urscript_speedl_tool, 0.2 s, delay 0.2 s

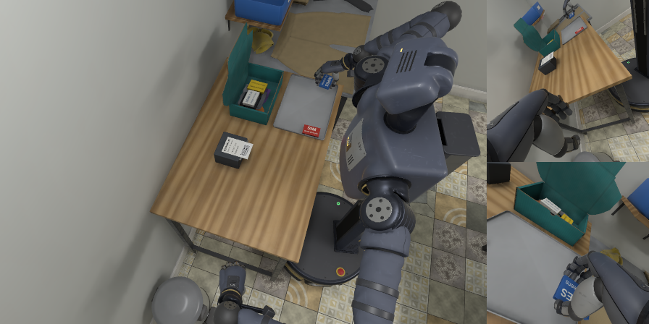R 362 1134 994, -5 100 -7, -93 -2 37, 44, tips 16 16 125, 21 75 125, 4 74 125, -13 73 121, -28 72 109. L -28 1052 120, -1 100 0, -8 0 -100, 38, tips 15 -20 125, 21 -73 125, 4 -73 126, -13 -73 121, -28 -76 109. Base. Camera 1217, -1 89 46, 100 1 0

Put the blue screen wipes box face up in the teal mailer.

speedl(in_tool([0.028, 0.091, -0.043, 0.06, 0.00, -0.56]), a=5) # right
rq_move(179) # right
set_thumb([0.000, 0.000, 0.000]) # right
set_index([0.000, 0.000, 0.000]) # right
set_middle([0.000, 0.000, 0.000]) # right
set_ring([0.000, 0.000, 0.000]) # right
set_little([0.000, 0.000, 0.000]) # right
speedl(in_tool([0.000, 0.000, 0.000, 0.00, 0.00, 0.00]), a=5) # left
rq_move(153) # left
set_thumb([0.000, 0.000, 0.000]) # left
set_index([0.000, 0.000, 0.000]) # left
set_middle([0.000, 0.000, 0.000]) # left
set_ring([0.000, 0.000, 0.000]) # left
set_little([0.000, 0.000, 0.000]) # left
set_base([0.000, 0.000, 0.00])
